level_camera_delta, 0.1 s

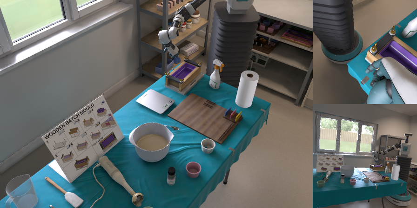R 108 1301 2003, -24 86 45, 91 36 -21, 54, tips 15 0 124, 15 94 125, 6 43 74, -10 40 66, -22 39 59. Base. Camera 1434, 0 67 74, 100 0 0

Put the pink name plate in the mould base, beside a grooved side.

R500499502500500500499t500500500i500500500m499500500r500500500l500499499 B509496515
